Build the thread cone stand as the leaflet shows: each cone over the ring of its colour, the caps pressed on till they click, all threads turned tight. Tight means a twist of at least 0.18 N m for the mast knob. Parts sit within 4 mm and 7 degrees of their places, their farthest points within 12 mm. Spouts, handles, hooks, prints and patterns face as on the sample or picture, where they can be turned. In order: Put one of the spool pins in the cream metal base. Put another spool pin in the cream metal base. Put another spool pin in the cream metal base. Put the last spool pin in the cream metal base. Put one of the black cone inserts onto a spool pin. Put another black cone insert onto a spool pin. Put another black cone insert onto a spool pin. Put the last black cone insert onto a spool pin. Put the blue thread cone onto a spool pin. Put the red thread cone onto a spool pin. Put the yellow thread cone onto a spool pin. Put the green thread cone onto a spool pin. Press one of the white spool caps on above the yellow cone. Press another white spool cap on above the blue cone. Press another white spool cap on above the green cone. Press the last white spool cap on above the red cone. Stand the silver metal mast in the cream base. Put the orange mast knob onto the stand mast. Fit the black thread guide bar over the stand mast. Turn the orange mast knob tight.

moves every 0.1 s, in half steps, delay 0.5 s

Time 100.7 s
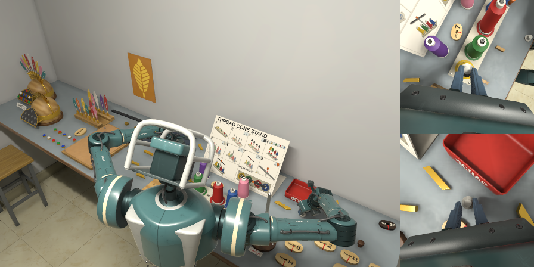C536 R611798508488590541596500529025e607716418 L476764555542590486465501406016e390707525

hold
hold
hold
hold
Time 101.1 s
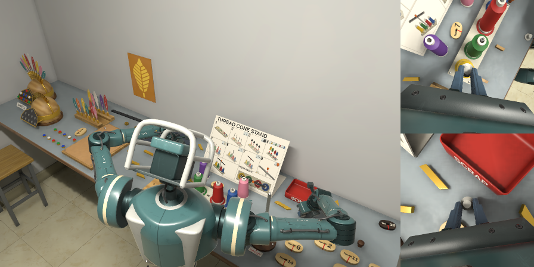C536 R612799509488590541596500529025e607717419 L476764555541590486465501406016e390706525

hold
L500500500499500503510
R500496500 L500500500499500503512
R500476500 L500498500500500500500
R496448502 L500494500500500500508
R481424503500504500500 L499478498
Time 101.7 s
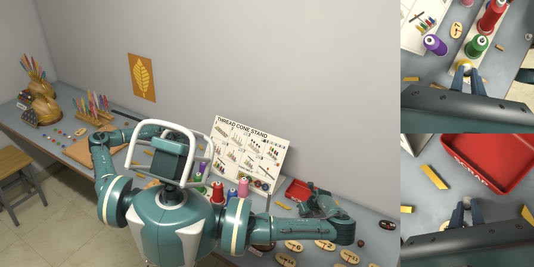C536 R612799509488590541596500529017e607717419 L476764555541590486465501406016e390706525

R461414508500508500500 L501462497
R435418512500514500500 L505462482500504500500
R410426515500520500500 L511476459500510500500e497480495
R394436516500524500500 L523492429500516500500
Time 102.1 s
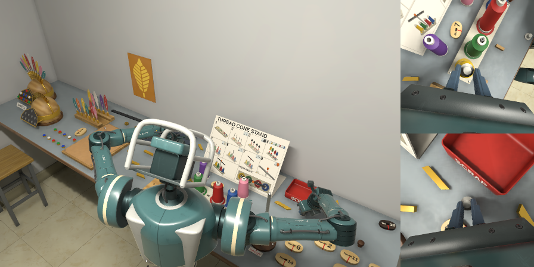C536 R611794509488590541596500529017e607716416 L476764555540591485465500406034e390706525

R389442514500524500500e502482526 L532508402500522500500
R385448512501526502500e501470542 L537524388500526500500
R382452509501528502500e500466558 L538536386500528500500
R381458503499528503500e497464571 L538546386500530500500
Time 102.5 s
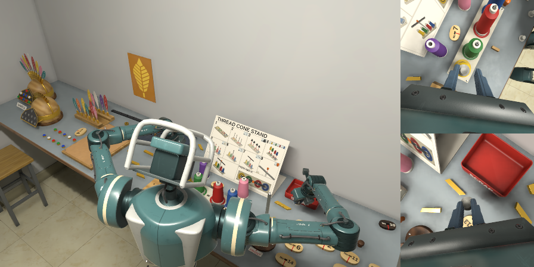C536 R598776510492590542598499519017e606715412 L477757551539591484462500408034e390702524

R381464498499528503500e491458582 L536550387499532498500
R378472493501528502500 L535556389497532499500
R378480491500526500500 L532558393498530501500
R380490487500524500500 L532560393500530500500
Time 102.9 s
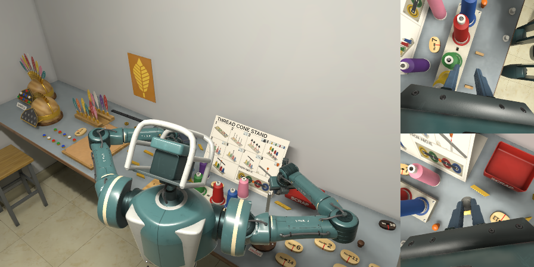C536 R574765512501590543600499501017e607709421 L485761528535591478446501416034e393702525

R388496486501522502500e441454616 L529562395500528500500
R411502486501516502500 L526564398500524500500
R437506489501510502500 L523560406499520498500e581526502
R468506493501506502500 L518548424499512498500
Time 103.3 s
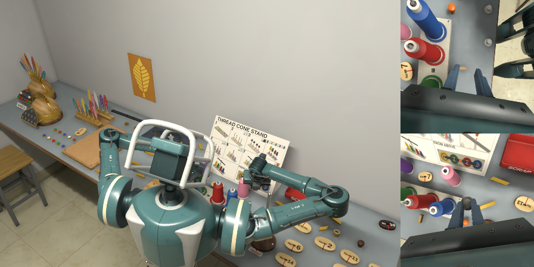C536 R547758511509590542598499481017e602700442 L493773504529591470428500431034e404706529

R490502498 L513534449
L507518474500500500500
hold
hold
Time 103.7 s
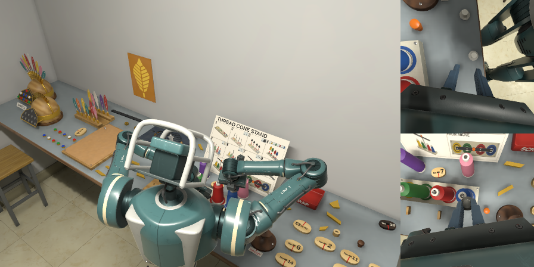C536 R528759507514590541595500469017e591693462 L498786483523591465416500445034e422712531

L498498501
R502500504
R507502514
R511504526
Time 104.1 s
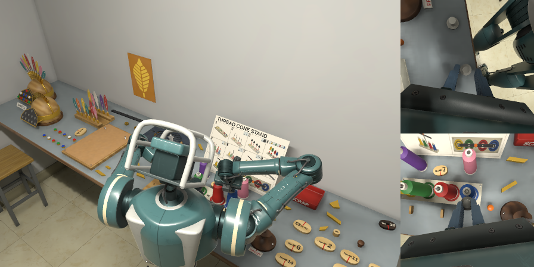C536 R527759507513590541595500468017e590693464 L500791476523591464415500447034e428714530

R513506531
R512506530499500498500
R509506518
R503506505
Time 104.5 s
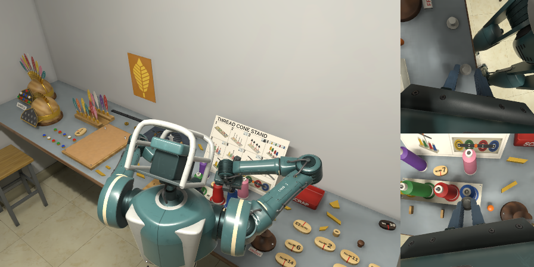C536 R527759508514590541595500468017e590693463 L500791476523591464415500447034e428714530

R500510500
R499514498
R500518500
R500516500
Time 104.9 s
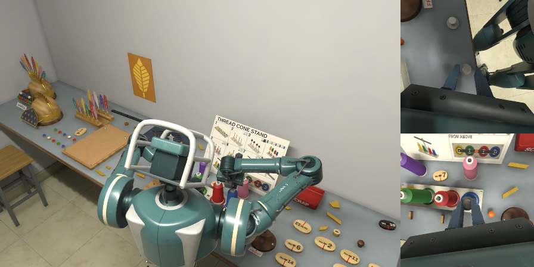C536 R530760514514590541595499468017e591695464 L500791476523591464415500447034e428714530

R500510500
hold
hold
R499518498 L501518502500500500491
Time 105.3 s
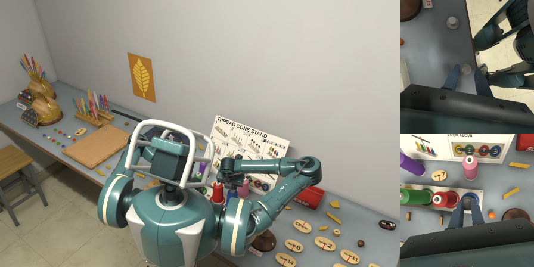C536 R530763514514590541595499468017e591696465 L500791476523591464415500447034e428714530

R499530498 L501534502
R498534496e497508508 L500536500
R501530497 L501526502
R500518496 L502520504
R500504496 L502518504
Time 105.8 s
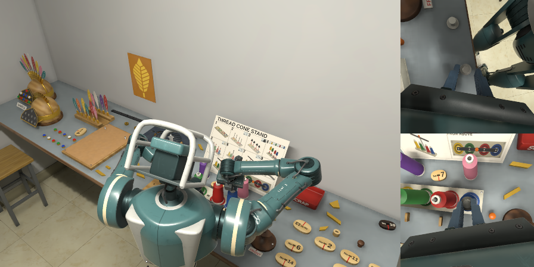C536 R530764514514590541595500468017e591697465 L500791476523591465415501447033e428714531

R501500497 L501512502
hold
hold
L500498500500500500475
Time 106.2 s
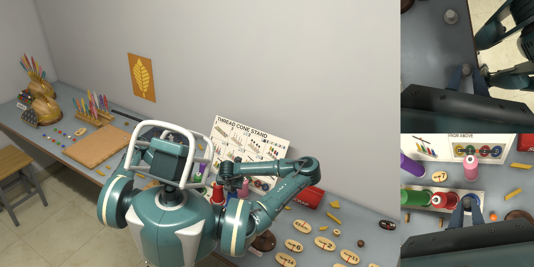C536 R529765514515589543595500468017e590696466 L500798476523591465415501447025e429718530

hold
L500500500
hold
hold
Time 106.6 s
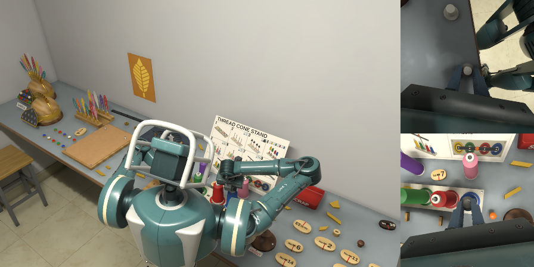C536 R529765514514590541595500468017e590696465 L500800476523591464415500447025e429720530

hold
R500500500500500500510 L500482500
R500498500500500500512 L500466500
L499462503
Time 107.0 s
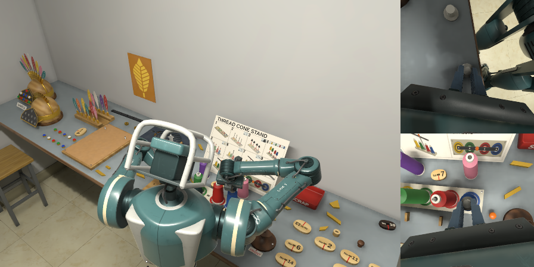C536 R529765514514590541595500468017e590696465 L500800476523591464415500447016e429719530

R500496500500500500507 L501468506500498500500
R500480500 L504466522500492500500
R502464499500498500500 L505466538500488500500
R511460495500490500500 L507470541500488500500
R525468488498478501500 L506478535500490500500e482482500
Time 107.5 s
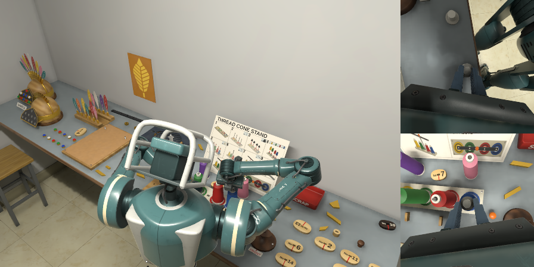C536 R529764514514590541595500468029e590696465 L500794476523591465415500447016e428716531

R547474477498462501500e553508407 L504488518
R560478468498452501500 L503496505
R554482469500458500500
R540490478500470500500
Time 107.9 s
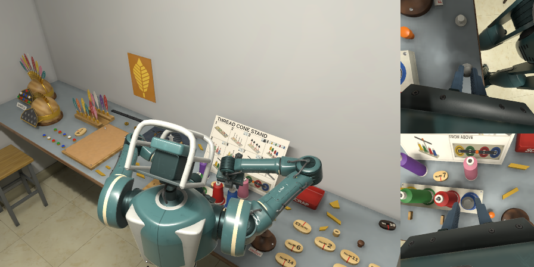C536 R530758513513590541596499471034e592694462 L501787483525591466419501441016e423712531

R522496489500484500500
hold
hold
hold
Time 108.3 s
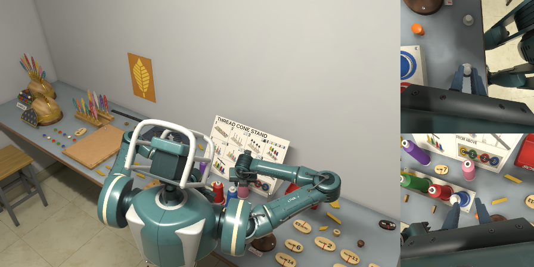C536 R541753508500590543600500500034e602698440 L502786485526591467421501439016e423710531

R500500500 B500501499
B501504498
B501508495
B502512492
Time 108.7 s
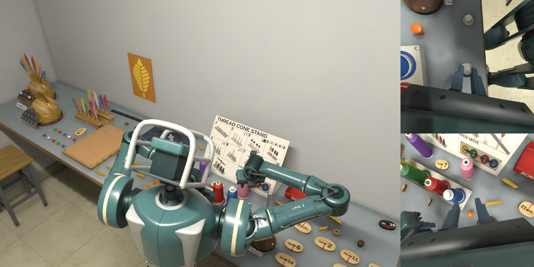C536 R544753507497590543600500507034e604700435 L502786485526591467421501439016e423710531

B502516489
B503520487
B504524485
B504527483
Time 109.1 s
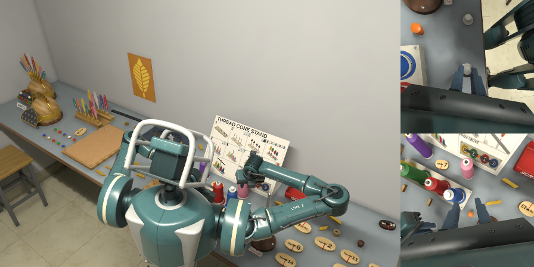C536 R543753507497590543600500507034e603700435 L501786485526591467420501440016e422710532

B505530481
B505532479
B506534478
B506536476
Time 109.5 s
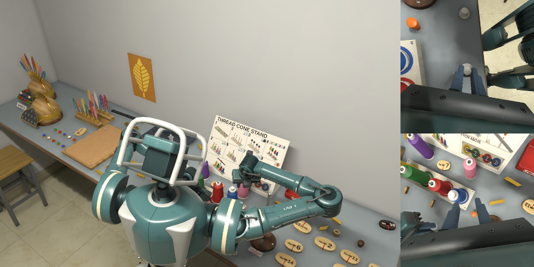C536 R539753507499590543600500503034e595700433 L495786488525591466418501443016e419710537

B506537476
B506538475
B506539475
B507539475
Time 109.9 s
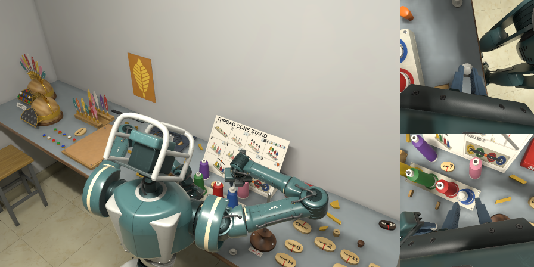C536 R531753509502590543600500497034e583700432 L487786492522591464415501448016e413710546

B507538476
B506536476
B505535477
B505533478
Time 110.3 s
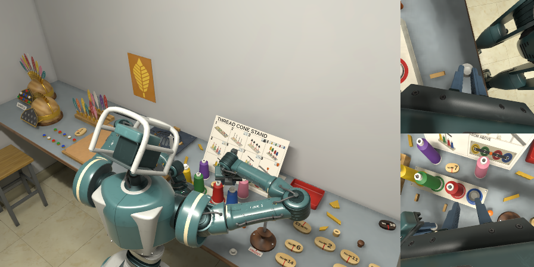C536 R522753512505590543599500489034e569700431 L477786498520591463411501454016e407710557

B505531480
B505528482
B504525484
B503522486
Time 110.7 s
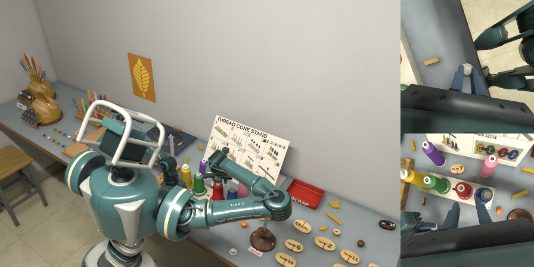C536 R514753515508590542598500482034e554700431 L468786505517591461408501461016e402710569

B503518488
B502514491
B502510493
B501506496
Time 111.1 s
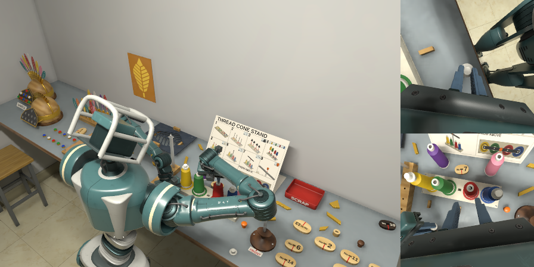C536 R508753518510590542597500477034e543700432 L461786510515591461406501466016e399710578

hold
hold
R517514483 L514488511
R535528464 L529476528
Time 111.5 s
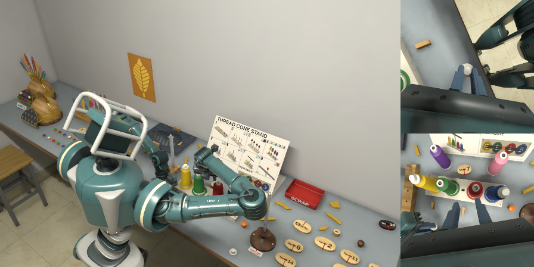C536 R504753520512590541596500474034e537700432 L457786513514591460405501469016e398710583

R556540443 L543458545
R570546426 L551442556
R573548412 L554432565
R567548400499500501500 L556430569
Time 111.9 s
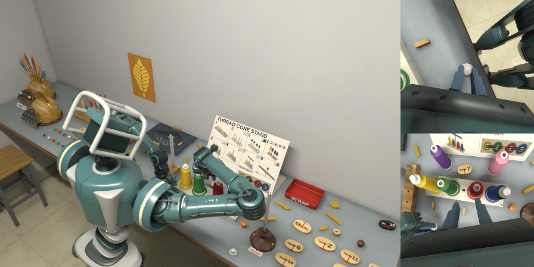C536 R505754519512590541596500474034e537702430 L458785515514591460405501469016e398710583

R555550395 L559436572501500501500
R544552389e398562389 L563444573
R527558387e387556404 L569456570
R510564390e380540416 L570470563
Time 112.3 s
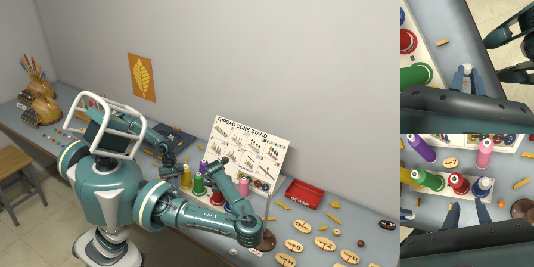C536 R519763504512590542596500473034e530714407 L468773526513591460405501469016e397708583

R496570395e381526433 L558486549
R488570407e391512449 L541496535
R484558428e416504468 L521500518
R487542451e443500481
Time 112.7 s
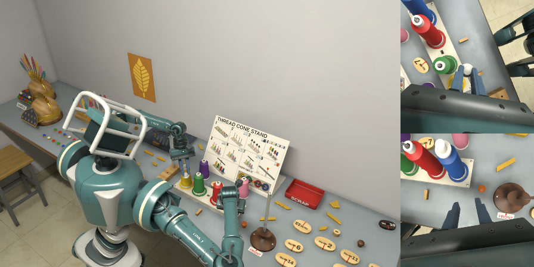C536 R529774481511590542596500473034e509727384 L481761542513591460405500469016e402705581

R491522475
hold
hold
hold
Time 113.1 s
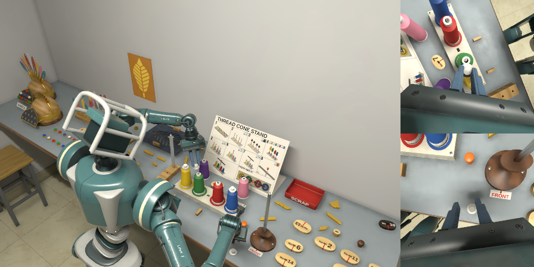C536 R528788461512590541596500473034e486730372 L491759549513591460405500469016e409706577

hold
L507504487
L511506474
L511506469
L508506472
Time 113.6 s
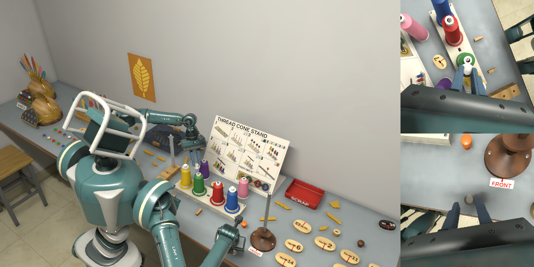C536 R527791458512590541596500473034e482730371 L491759549513591461405500469016e409706577

L505508483499500499500
L503508494
L500510500
L500512500
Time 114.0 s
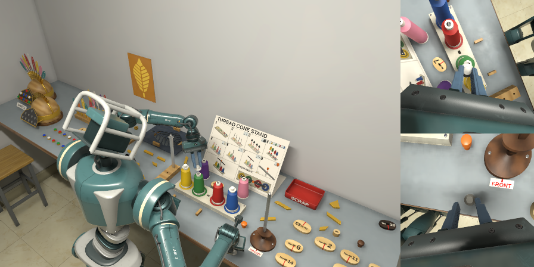C536 R527791458512590541596500473034e482730371 L492760545513591461405500469016e411706576

L500516500
L500518500
L500512500
hold
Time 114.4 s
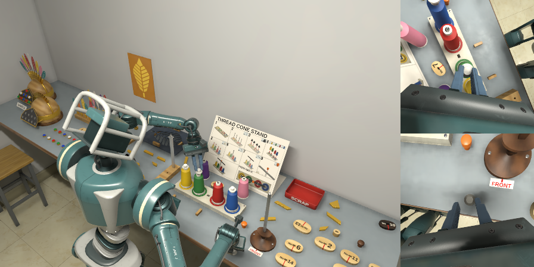C536 R527791458512590541596500473034e482730371 L493762543514591460405501469016e412708575

hold
R509508506500500500491 L500522500
R513514510 L500534500
R511522508 L499538501
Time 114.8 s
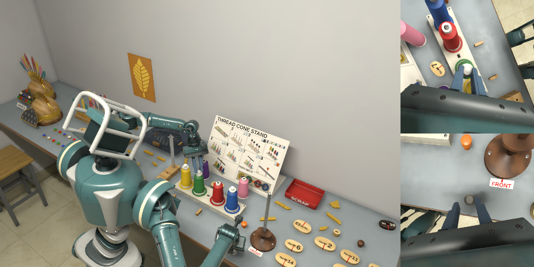C536 R527791458512590541596500473034e482730371 L493764543514591460405501469016e412709575

R504528504 L497534503
R503526503 L497516503
R501520501 L497502503
R501518501 L499498501e504484496
R500516500 Le503490497
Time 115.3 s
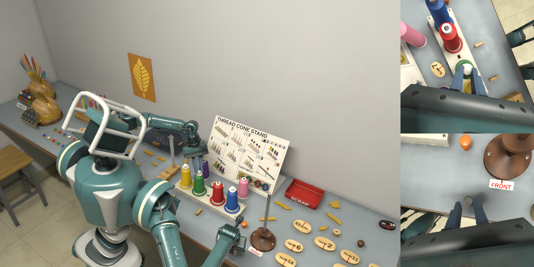C536 R528793459512590541596499473025e485730372 L494765543515590459405502469017e412710576

hold
hold
hold
R499502499500498500475
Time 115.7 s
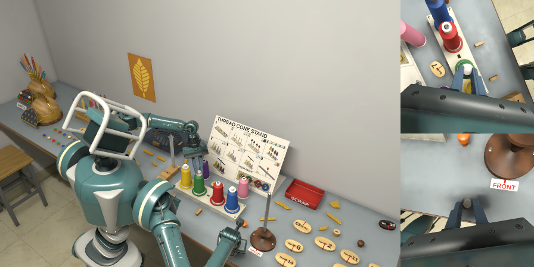C536 R528798460512590541596500473025e487731372 L493765543514590460405501469016e412709575

hold
hold
hold
hold
hold
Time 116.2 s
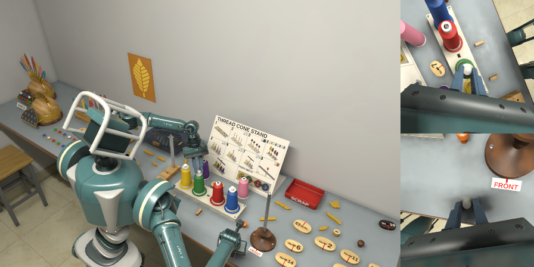C536 R529799460512590541596500473025e487731373 L493765543514591460405501469016e412709575

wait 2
R501478499e493502499 L500498500499500501510
R501456501e493498499 L500500500499500501512
R504440513e504496501
R505438527e523498508 L499496499501500501518
R508432552e555496521 L499480499
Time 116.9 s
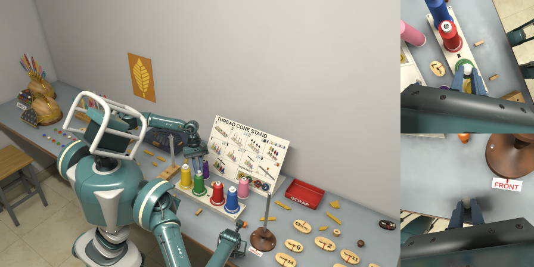C536 R528799460512590541597500474017e487731373 L493765543514591460405501469016e412709575

R508428578e588492539 L497462503500500500521
R502430595500502500500e608484555 L490452516504494501500
R495436602e614470570 L476450533510486504500
R481444605e610460579 L461448554516476507500
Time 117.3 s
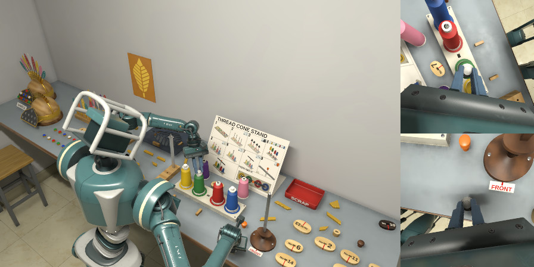C536 R529790461512590541597499474017e488730373 L493765543514591460405501469019e412708575

R470450605e601454594 L446448573518468510500
R457458604 L436452583520464511500
R452462601501500499500 L433458586521464513500
R447468597 L432460587521464515500
